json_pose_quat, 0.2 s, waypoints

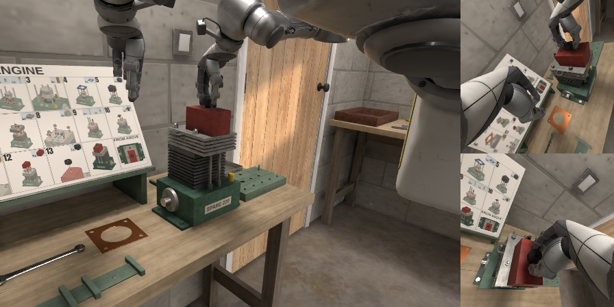R 614 -27 323, 0 0 -100, 94 -34 0, 31, tips 14 25 134, 26 72 136, 7 72 136, -11 43 71. L 594 196 351, 0 0 -100, -81 58 0, 11, tips 15 -31 134, 16 -69 135, 7 -47 80, -11 -44 72. Base. Camera 42 512 422, 64 -71 -29, -73 -68 6
{"right": {"position": [0.614, -0.027, 0.323], "rotation": [0.002, -0.817, -0.576, 0.000], "gripper": 0.031, "thumb": [0.014, 0.025, 0.134], "index": [0.026, 0.072, 0.136], "middle": [0.007, 0.072, 0.136], "ring": [-0.011, 0.043, 0.071]}, "left": {"position": [0.594, 0.196, 0.351], "rotation": [0.001, -0.458, 0.889, -0.002], "gripper": 0.011, "thumb": [0.015, -0.031, 0.134], "index": [0.016, -0.069, 0.135], "middle": [0.007, -0.047, 0.080], "ring": [-0.011, -0.044, 0.072]}, "base": [0.000, 0.000, 0.000]}

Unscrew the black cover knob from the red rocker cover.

{"right": {"position": [0.614, -0.026, 0.322], "rotation": [0.001, -0.742, -0.671, 0.001], "gripper": 0.015, "thumb": [0.015, 0.033, 0.133], "index": [0.025, 0.067, 0.135], "middle": [0.007, 0.071, 0.134]}, "left": {"position": [0.594, 0.197, 0.351], "rotation": [0.001, -0.458, 0.889, -0.001], "gripper": 0.012, "thumb": [0.016, -0.031, 0.134], "index": [0.016, -0.070, 0.136], "ring": [-0.011, -0.044, 0.071]}}
